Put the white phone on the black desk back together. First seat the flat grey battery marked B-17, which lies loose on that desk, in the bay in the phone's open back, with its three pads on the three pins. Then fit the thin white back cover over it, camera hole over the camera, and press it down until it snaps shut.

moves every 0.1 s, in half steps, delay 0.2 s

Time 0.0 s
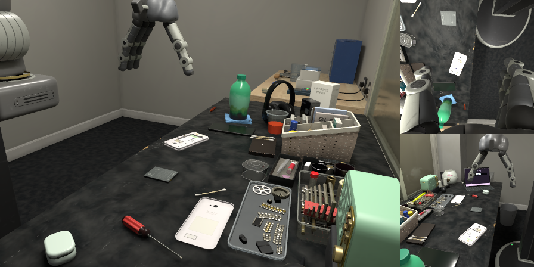C520 R472528444500600500408500539152t500408676i530590678m500590678r470590678e383416438

hold
Ri500503499r500503499
Ri500513494r500513494
Ri500520490r500520490
Ri500528482r500528482
Ri500522485r500522485
Ri500515489r500515489
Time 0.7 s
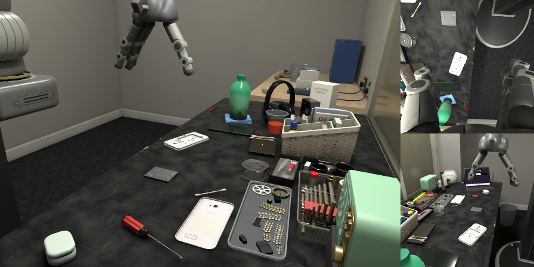C520 R472528444500600500408500539152t500408676i530605672m500590678r470605672e383416438

Ri500508494r500508494
hold
Rt500501500m500499500
R499500498500510500500t500509500m500491500
R501502497500524500500t500512500m500488500
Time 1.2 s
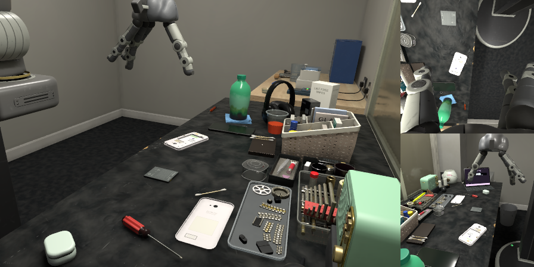C520 R472528444500600500408500539152t500407676i530624658m500590678r470624658e383416438

R502506495500542500500t500511500m500489500
R501508491500560500500t500509499m500490499
R500508489500570500500t500508499m500489499
R502510487500572500500t500507500m500489500
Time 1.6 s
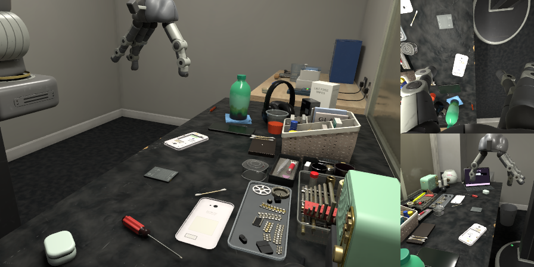C520 R472528444500600500417500555137t500418676i530623658m500579679r470623658e384416438

R503512484500572500500t500507500m500488500
R502510482500572500500t500507500m500488500
R502510482500572500500t500508500m500488500
R504512482500572500500t500508500m500488500
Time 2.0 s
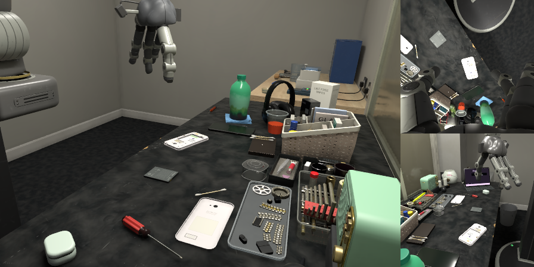C520 R473531440500600500464500593113t500427676i530623658m500564678r470623658e385417437

R503514480500570500500t500508499m500488499
R503516478500570500500t500509500m500488495
R505516477499572498500t500509500m500488489
R505516477499572498500t500510500m500494492
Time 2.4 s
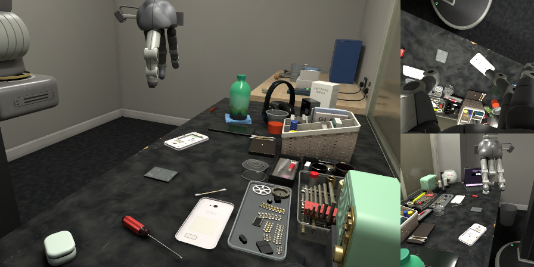C520 R474534436500600500519500598090t500436676i530623658m500549677r470623658e388417436

R504516475500572500500t500510500m500496493
R504516475500570500500t500510499m500497494
R506518475500570500500t500511493m500497496
R506520475500572500500t500512488
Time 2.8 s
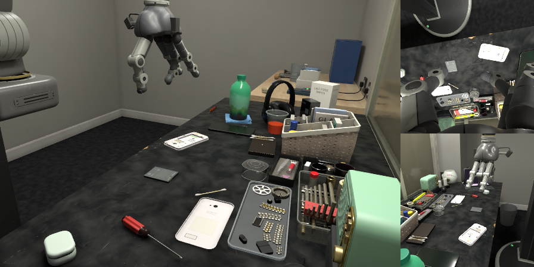C520 R474537431500600500563500578072t500445676i530623658m500540668r470623658e390417436

R505520473500572500500t500509491m500499499
R503522473500572500500t500509501i500499501m500488496r500499501
R505522473499570498500t500498503i500501499m500501500r500501499e517504488
R505524473499570498500t500501496m500502501e518506485
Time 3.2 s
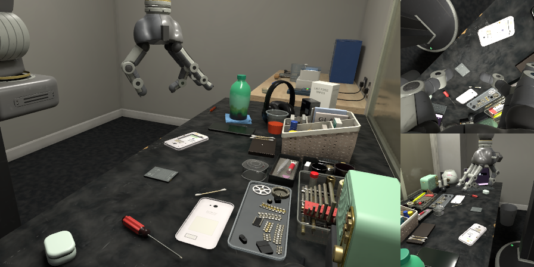C520 R476541425500600500595500533055t500458667i530623658m500537664r470623658e394418434

R505524473500572500500t500500493i500502498m500506502r500502498
R504526475500572500500t500501493
R504526475500572500500r500503497
R504528475500572500500t500499499i500503497
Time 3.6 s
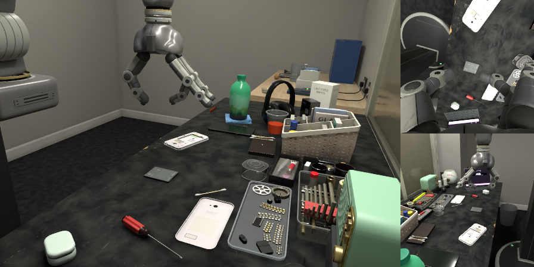C520 R477547419500600500598500478051t500461665i530623659m500536664r470623659e398419432

R504528475499570498500
R505530477499570498500
R503530478500572500500
R505532477500572500500
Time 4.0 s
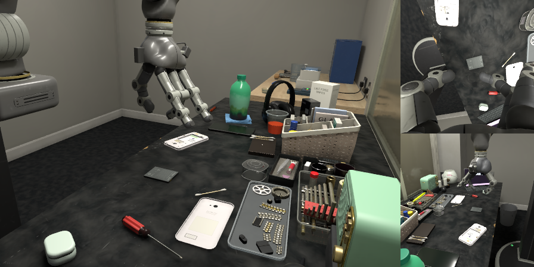C520 R478554413500600500566500425052t500461661i530622659m500536664r470622659e405422431

R503534480498570501500
R502534482498572501500
R503534484499572498500e528512496
R502536482499570498500e528514496
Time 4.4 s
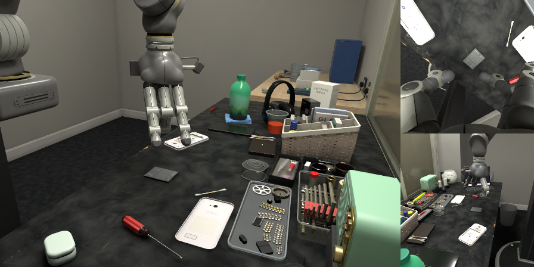C520 R479560409499600500523500403053t500461662i530622659m500536664r470622659e410424431

R503540484500560500500e532518499
R504546486500542500500
R502542489499524498500
R499534492499510498500
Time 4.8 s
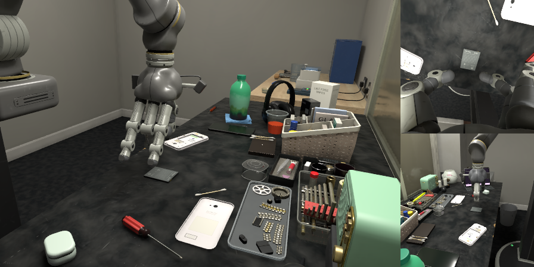C520 R479569405499600500471500404053t500461662i530622659m500536664r470622659e417427431

R499520496
R501508497
hold
hold
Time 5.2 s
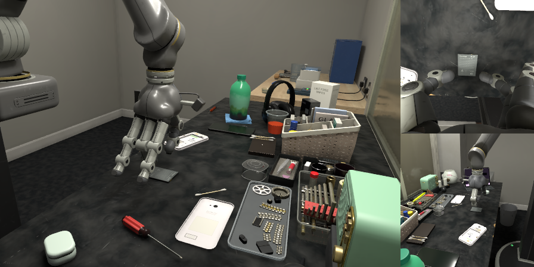C520 R480576403500600500461500408053t500461662i530622659m500536664r470622659e423431430

R499500503
R499510503
R498522501
R500534500
R498540501
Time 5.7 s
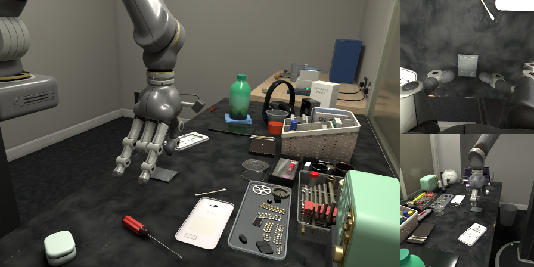C520 R480577403500600500461500408053t500461662i530622659m500536664r470622659e423431429

R498534501
R500524500
R500514500
R500508500
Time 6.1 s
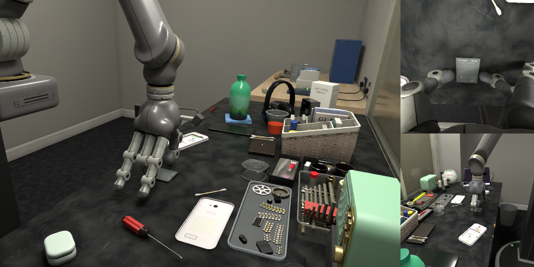C520 R479585403500600500461500408053t500461662i530622659m500536664r470622659e429435428

hold
R499504498
Rm500501500
hold
Rt500503497i500502498m500497496r500502498
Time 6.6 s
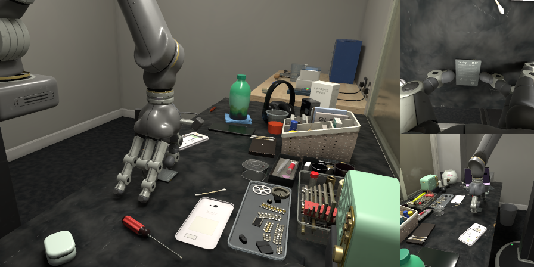C520 R479587403500600500461501408053t500461661i530622659m500537663r470622659e430436428

Rt500505497m500495497
hold
Ri500503497m500496499
Rt500499501m500499499
Rt500499502i500502498m500496498r500502498
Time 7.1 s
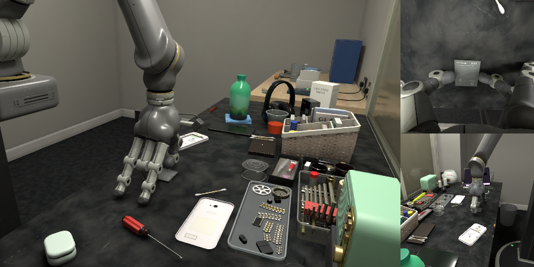C520 R479587403500600500461500408045t500465658i530621660m500533661r470621660e430436428

Rt500501501i500499500m500495498r500499500
Rt500502500i500498501m500494499r500497502
Rt500503499i500498501r500498502
Ri500499501m500494498r500499501
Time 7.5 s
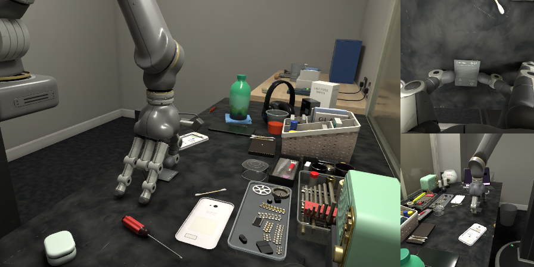C520 R479587403500600500461500408045t500463660i530617664m500531660r470617664e430436428

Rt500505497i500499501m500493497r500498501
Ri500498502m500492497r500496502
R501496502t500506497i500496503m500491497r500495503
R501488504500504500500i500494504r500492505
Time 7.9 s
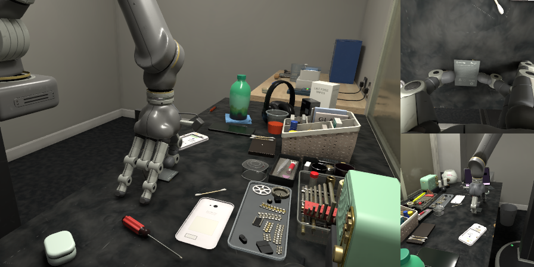C520 R479587403500600500461500408045t500463659i530616665m500531660r470616665e430436428

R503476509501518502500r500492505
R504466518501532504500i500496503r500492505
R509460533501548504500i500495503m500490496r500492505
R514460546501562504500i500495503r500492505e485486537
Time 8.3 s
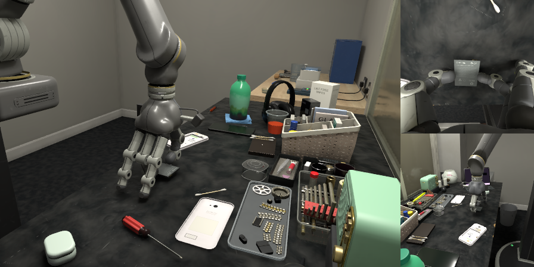C520 R480583405499600500452499412045t500463659i530610669m500531660r470607670e429435430

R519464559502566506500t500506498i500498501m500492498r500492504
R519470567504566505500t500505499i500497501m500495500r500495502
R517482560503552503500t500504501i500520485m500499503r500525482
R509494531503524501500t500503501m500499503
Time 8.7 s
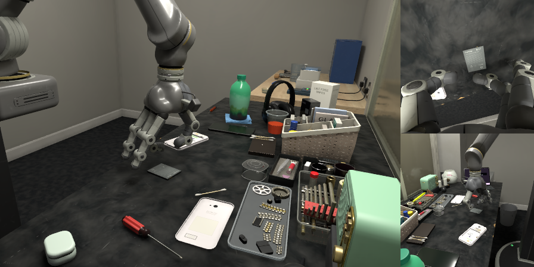C520 R483575416496600503418498443027t500470657i530605672m500520657r470598675e426432438

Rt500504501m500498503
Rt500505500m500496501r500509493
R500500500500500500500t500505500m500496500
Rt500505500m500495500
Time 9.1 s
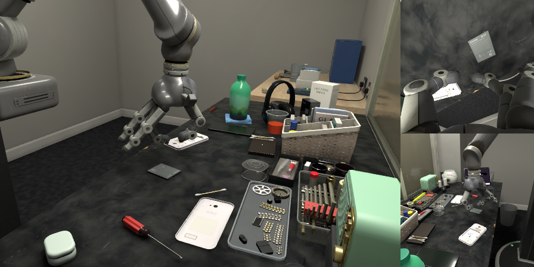C520 R485574422496600505409498458021t500474658i530624658m500518660r470623658e425432443

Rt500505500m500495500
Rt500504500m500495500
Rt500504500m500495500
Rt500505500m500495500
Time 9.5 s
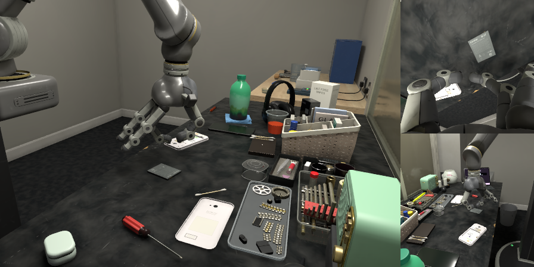C520 R485574422496600505409498458009t500479658i530625657m500512660r470625657e425432443

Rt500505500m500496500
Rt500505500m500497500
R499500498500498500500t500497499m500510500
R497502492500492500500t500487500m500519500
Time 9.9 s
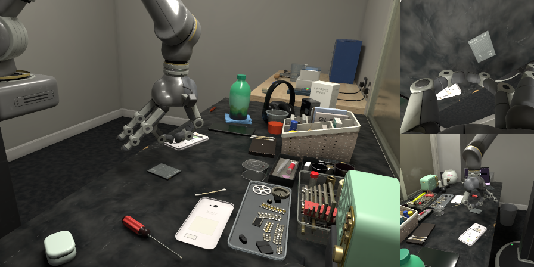C520 R485574422496600505409498458001t500484658i530625657m500508660r470625657e425432443

R495504485499484498500t500479501m500526501
R493506475499474496500t500480504m500522504
R491506469497468497500t500486503
R491506467497466497500
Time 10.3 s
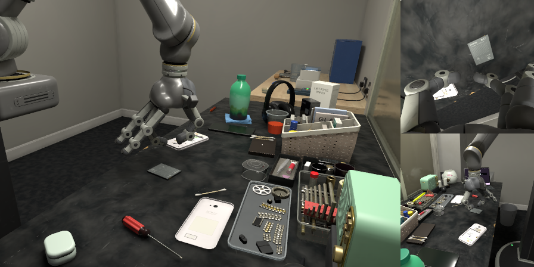C520 R484574418497600504415499447039t500469659i530625657m500530661r470625657e425432441

R491508469499466496500
R491508467499466496500
R491506469497468497500
R492504477497474497500
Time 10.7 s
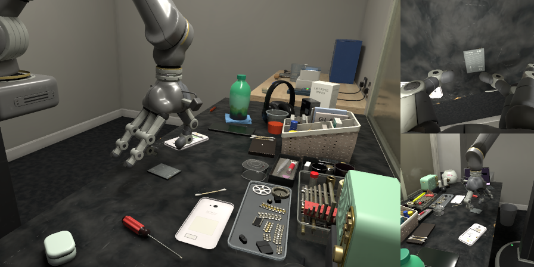C520 R482576412498600502430500429052t500461661i530625657m500537664r470625657e425431438

R495504485499484498500
R497502492500492500500
hold
hold
